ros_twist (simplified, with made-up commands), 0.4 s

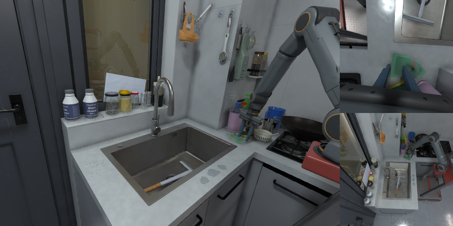R 448 -344 262, 11 -1 -99, 99 -9 11, 42. Camera 104 686 720, 68 -66 -33, -68 -73 8

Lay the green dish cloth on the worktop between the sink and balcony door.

twist: {linear: {x: -0.003, y: 0.003, z: -0.041}, angular: {x: 0.00, y: 0.00, z: 0.00}}
gripper: {position: 0.042}
